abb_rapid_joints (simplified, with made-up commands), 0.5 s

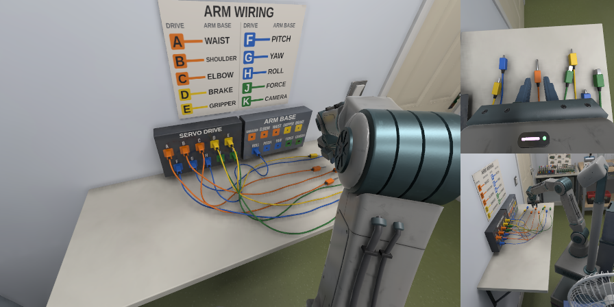R joints -3 15 -16 99 -25 49 63, 575 -179 45, 24 -44 -87, -88 -48 0, 26. Torso joints 356. Base. Head 6 36. Camera 11 159 464, 81 9 -58, 11 -99 0
MoveAbsJ [-2.9,14.9,-15.6,99.3,-24.8,48.7,63.3], v10, fine, tool0;
g_MoveTo 25.7;
Set_torso [356.0];
Set_base [0.0,0.0,0.0];
Set_head [6.1,35.6];

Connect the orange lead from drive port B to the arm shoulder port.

MoveAbsJ [-2.4,18.1,-16.2,99.3,-24.9,46.9,64.7], v60, fine, tool0;
Set_base [0.1,0.0,0.0];
